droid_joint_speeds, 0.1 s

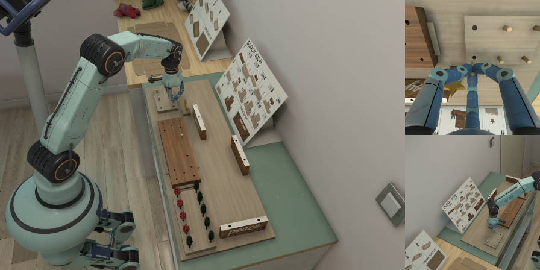R joints -39 30 84 -7 59 -18, 422 347 88, 0 0 -100, 50 87 0, 2, tips 0 -8 145, 8 4 145, -8 5 145. Torso joints 227. Base. Camera 257 -720 1033, 18 64 -74, 97 -25 2

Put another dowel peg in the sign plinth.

[0.25, -0.38, 0.38, 0.04, -0.03, -0.27, 1.00, 0.000, 0.000, 0.000, 0.000, 0.000, 0.000, 0.000, 0.000, 0.000, 0.000, 0.000, 0.000, 0.00]
